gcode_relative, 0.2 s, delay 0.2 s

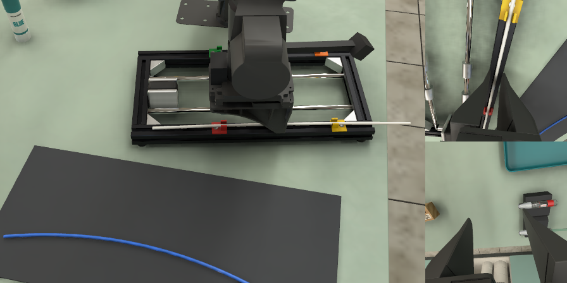R 398 -296 976, -6 -2 -100, -1 100 -2, 75. L 329 385 901, 0 1 -100, 99 14 0, 17. Camera 794 349 1429, -62 -7 -78, -12 99 1

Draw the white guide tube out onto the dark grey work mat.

T2 G91 G1 X0.3 Y0.1 Z-0.5 A0.0 B0.1 C0.1 S0.0
